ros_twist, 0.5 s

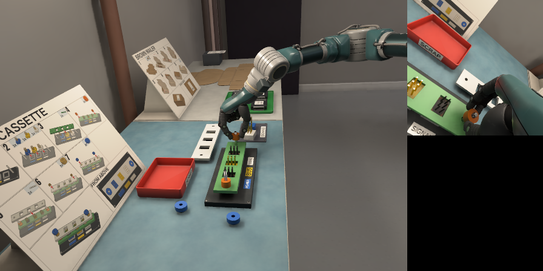R 599 -276 926, -1 -1 -100, 100 -7 0, 16, tips 15 30 124, 24 60 126, 6 61 125, -10 40 59, -21 40 53. Base. Camera 542 588 1325, 16 -90 -42, -99 -13 -9

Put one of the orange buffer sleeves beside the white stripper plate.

twist: {linear: {x: 0.032, y: -0.061, z: 0.076}, angular: {x: 0.00, y: 0.00, z: 0.00}}
gripper: {position: 0.001}
thumb: {thumb_x: 0.000, thumb_y: 0.000, thumb_z: 0.000}
index: {index_x: 0.000, index_y: 0.000, index_z: 0.000}
middle: {middle_x: 0.000, middle_y: 0.000, middle_z: 0.000}
ring: {ring_x: -0.002, ring_y: 0.003, ring_z: -0.004}
little: {little_x: -0.001, little_y: 0.002, little_z: -0.002}
cmd_vel: {linear: {x: 0.000, y: 0.000}, angular: {z: 0.000}}
